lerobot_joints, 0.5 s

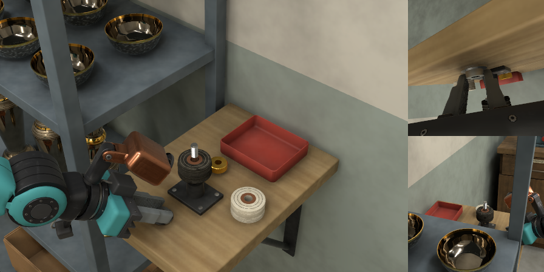R joints 20 -20 137 2 9 -2, 560 -178 21, 77 -27 -58, 33 94 0, 24. Camera 161 -681 708, 54 54 -64, 70 -71 -1
{"j1.pos": 19.8, "j2.pos": -20.4, "j3.pos": 136.6, "j4.pos": 2.4, "j5.pos": 9.2, "j6.pos": -2.4, "grip.pos": 22}

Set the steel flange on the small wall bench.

{"j1.pos": 19.7, "j2.pos": -20.4, "j3.pos": 136.7, "j4.pos": 1.9, "j5.pos": 9.1, "j6.pos": -1.9, "grip.pos": 36}
